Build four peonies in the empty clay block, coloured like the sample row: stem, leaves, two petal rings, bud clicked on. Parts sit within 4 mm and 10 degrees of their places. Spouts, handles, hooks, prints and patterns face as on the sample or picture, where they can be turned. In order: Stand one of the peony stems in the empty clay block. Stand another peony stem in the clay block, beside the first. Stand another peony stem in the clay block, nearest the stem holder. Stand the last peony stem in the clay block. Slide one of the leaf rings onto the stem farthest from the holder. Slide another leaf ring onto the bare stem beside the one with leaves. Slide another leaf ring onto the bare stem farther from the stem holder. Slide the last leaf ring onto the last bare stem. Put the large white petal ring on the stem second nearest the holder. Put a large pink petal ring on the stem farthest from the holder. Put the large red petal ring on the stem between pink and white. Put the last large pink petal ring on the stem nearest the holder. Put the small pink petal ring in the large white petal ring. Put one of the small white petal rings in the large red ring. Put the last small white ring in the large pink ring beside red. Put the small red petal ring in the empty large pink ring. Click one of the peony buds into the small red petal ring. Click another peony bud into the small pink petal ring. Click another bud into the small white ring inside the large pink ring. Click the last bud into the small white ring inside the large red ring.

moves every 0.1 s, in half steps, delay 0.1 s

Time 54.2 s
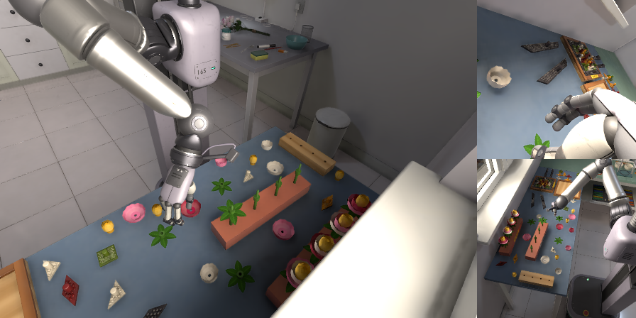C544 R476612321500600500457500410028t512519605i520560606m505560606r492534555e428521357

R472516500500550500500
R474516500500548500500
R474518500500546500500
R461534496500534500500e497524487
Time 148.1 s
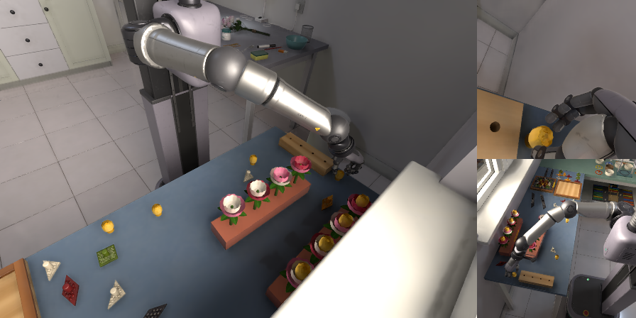C544 R587628372500600500599500514027t512520605i520559605m505559605r492534556e497554374

Rt500505500i500496500m500495500
Rt500505500i500495500m500495500
Rt500500499i500495500m501500500
Rt500504499i500499500m500498499
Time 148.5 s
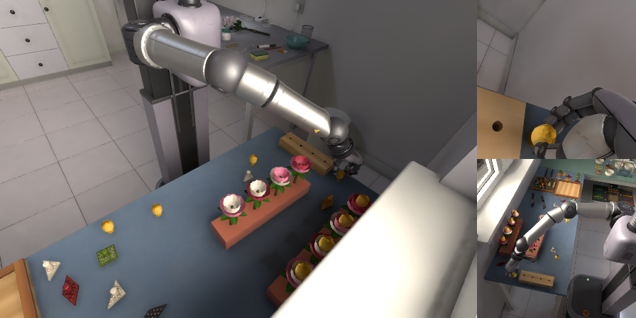C544 R587628373500600500599500514020t512523605i520555605m505555606r492534556e497554374

R498496501t501507498r500500498
R498482501m500497499
R497460500i499499499r500500497
R490432498i499497499
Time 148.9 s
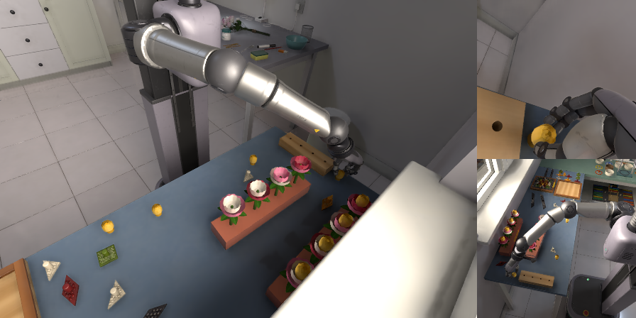C544 R587627373500600500599500514019t513524604i520556606m505555606r492534554e496552373

R481408495
R460394489500498500500r500501498
R440390480500494500500
R415402471500484500500
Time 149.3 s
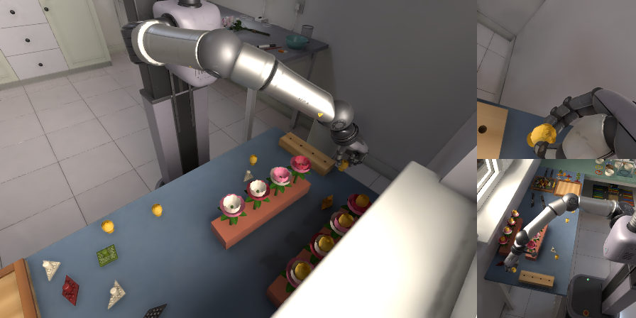C544 R583612371500600500599500514019t513524604i520555605m505555606r492534552e490538369

R400416466500476500500
R389434462501470502500
R382446460501470502500e383486438
R385462460501474502500
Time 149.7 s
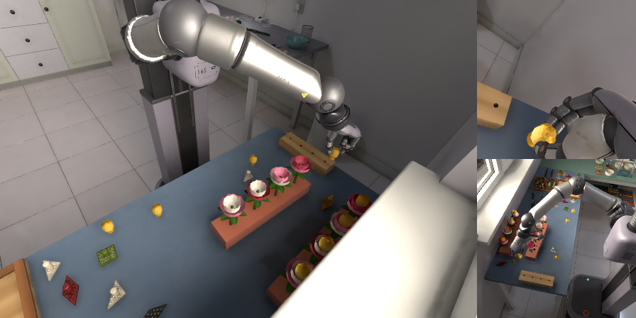C544 R566598365500600500596500528019t513524604i520555605m505555606r492535551e471530359

R393476464500478500500
R422500474
R453516487
R481520495
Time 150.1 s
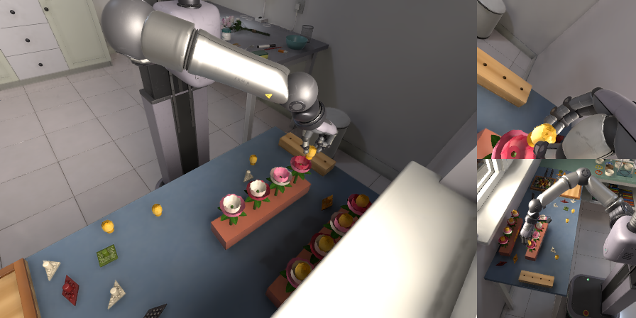C544 R549595359501600500592499538019t513524604i520555605m505555606r492535551e457531353

hold
hold
hold
hold
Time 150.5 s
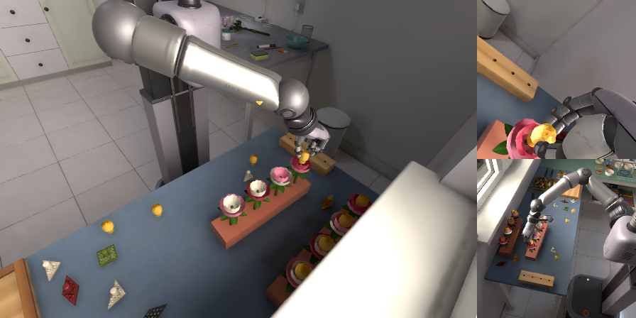C544 R548597358501600500592499539019t513524604i520555605m505555606r492535551e456531353

hold
R501506502t500509498i500496499m500495498r500500499
R501512502t501511498i500495499m499494498r500500498
R501518502
R501518502i499495499r500500498
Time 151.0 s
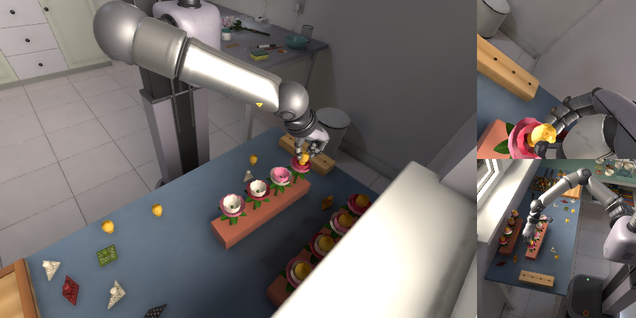C544 R548598358500600500592499539018t513525605i520555605m505554605r492535550e457532353

R500518503t501510497m500494498r500501498
R500518503
R500518503
R500520503
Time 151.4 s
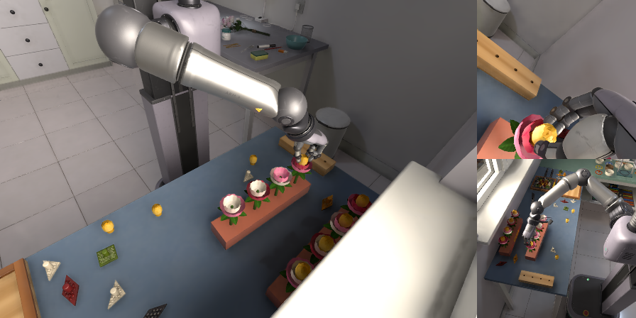C544 R548601358501600500592499538017t513525605i520555605m505554605r492536548e457533352

hold
hold
R500508500
R500500500
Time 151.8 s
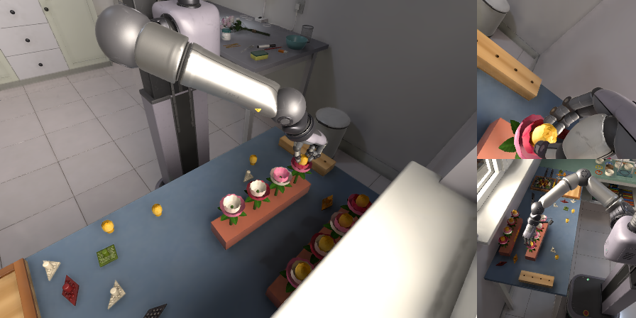C544 R548601358501600500592499538017t513525604i520555605m505554605r492536548e458533352

R500494500
R500488500
R500488503
R500490503
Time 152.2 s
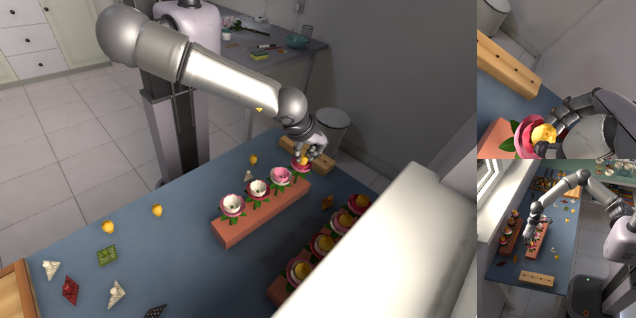C544 R548600358500600500592500539018t513525604i520555605m505554605r492536548e457533352

hold
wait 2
R501504502t500505499i500497499m500497499
R498508501t499500500i500499500m500499500
R498510501t500499500i500502500m500502500
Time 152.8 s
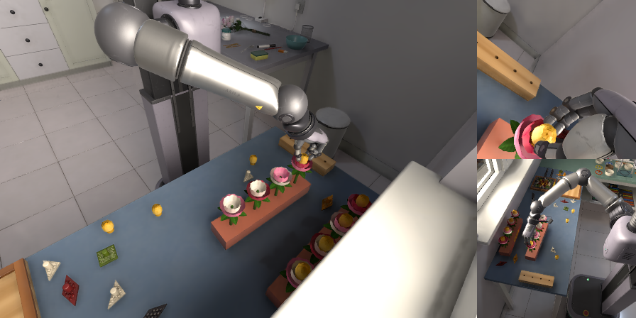C544 R548600358500600500592499539018t513524605i520555605m505554605r492536548e457533352

Rt500498500i500503500m500503500
R501500502t500497500i500505500m500504500
R501494502t500492500i500508500m500508500r500499502
R501478502r500499504
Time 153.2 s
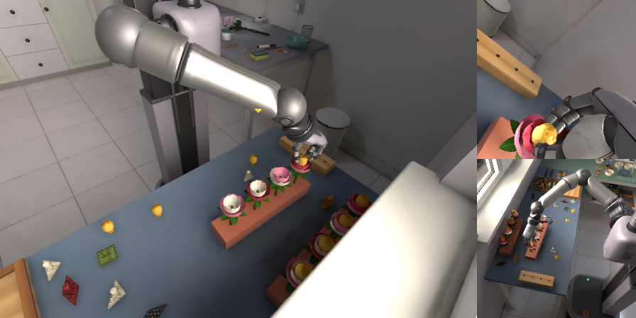C544 R548601358500600500592500539025t512521605i520559605m505558606r492536548e457533352

R498464504r500499505
R489460514r500499505
R477468526500498500500r500499504
R465486539500492500500
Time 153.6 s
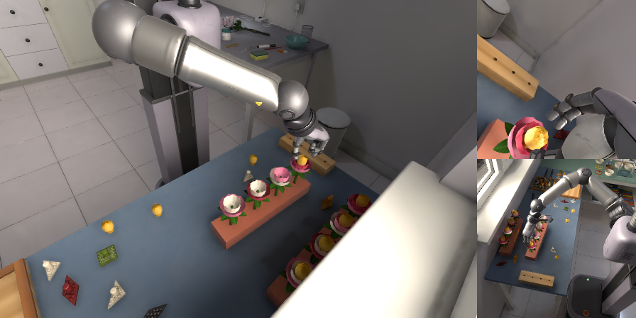C544 R547597358500600500592499539037t512515605i520564605m505564606r492534553e456531353

R454504548500484500500e462500492
R442524558500474500500r500500501
R434536567500466500500
R429546574500460500500
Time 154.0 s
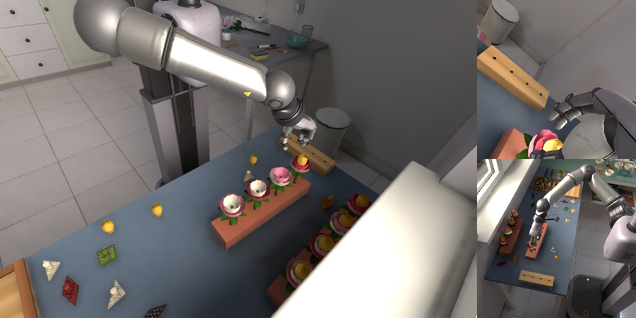C544 R540596366501600500589499546037t512515605i520564605m505564606r492534555e450529352

R427554578500460500500
R432562571498464501500
R440566562500470503500
R451576550
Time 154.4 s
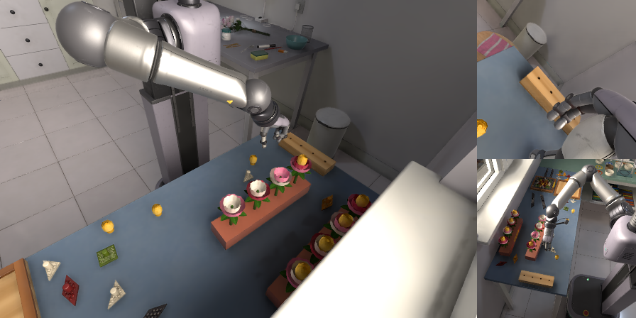C544 R527605378501600500576499565037t512515605i520564605m505564606r492534556e444533350

R463584540501490502500
R477578526
R489562514
R497536505
